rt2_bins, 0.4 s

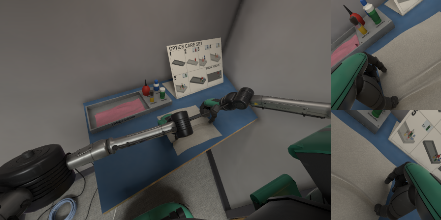R 423 -403 27, -2 0 -100, 100 8 -2, 32, tips 15 14 124, 15 79 125, 6 44 74, -10 40 66, -21 39 60. L 406 -205 23, -1 -12 -99, -100 -3 2, 40, tips 15 -10 124, 15 -84 126, 7 -44 74, -10 -40 66, -22 -39 59. Base. Head -23 40. Camera 126 -33 493, 63 -29 -71, -38 -92 4

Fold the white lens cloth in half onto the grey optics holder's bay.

0 127 128 119 128 128 128 177 128 131 128 128 125 128 128 128 128 128 128 128 128 128 128 128 128 122 128 128 128 155 127 125 127 128 131 128 128 128 128 128 128 128 128 128 128 128 128 128 128 128
